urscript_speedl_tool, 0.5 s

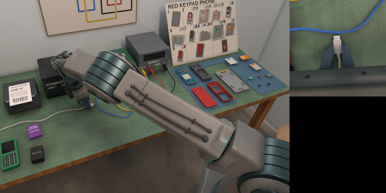R -196 704 692, 23 97 10, 41 0 -91, 15. Base. Camera 718, 4 68 73, 100 -5 0

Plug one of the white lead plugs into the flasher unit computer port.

speedl(in_tool([0.030, -0.001, -0.106, -0.01, 0.01, -0.02]), a=5)
rq_move(255)
set_base([0.000, 0.000, 0.000])
